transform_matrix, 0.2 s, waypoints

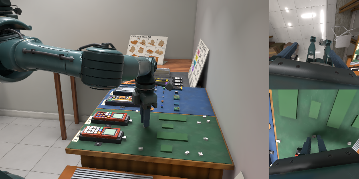R 336 -504 28, 0 0 -100, -70 -71 0, 22. L 313 162 269, 0 0 -100, 0 -100 0, 110. Base. Camera -349 -828 428, 83 44 -34, 47 -88 0
right matrix: 0.712 -0.702 0.000 0.336 -0.702 -0.712 -0.004 -0.504 0.003 0.002 -1.000 0.028; gripper: 0.022
left matrix: 1.000 0.002 0.000 0.313 0.002 -1.000 -0.001 0.162 0.000 0.001 -1.000 0.269; gripper: 0.110
base: 0.000 0.000 0.000

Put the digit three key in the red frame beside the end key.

right matrix: 0.718 -0.696 0.002 0.337 -0.696 -0.718 0.000 -0.504 0.001 -0.001 -1.000 0.017
